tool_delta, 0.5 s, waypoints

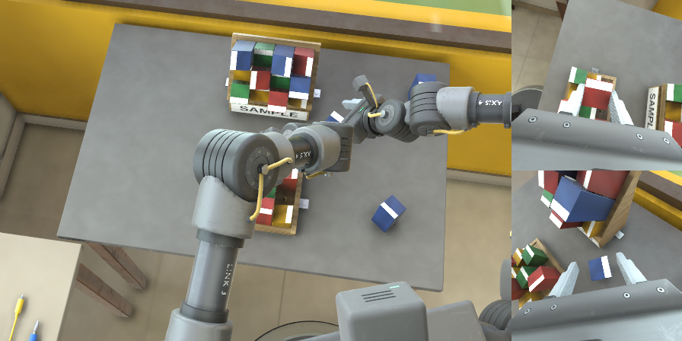R 180 1227 615, -48 76 43, 67 0 75, 70. L -26 1201 477, -54 84 8, 15 0 99, 43. Base. Camera 1366, 0 93 37, 100 0 0

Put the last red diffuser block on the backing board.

R500500500500499501500 L493496510500499499483
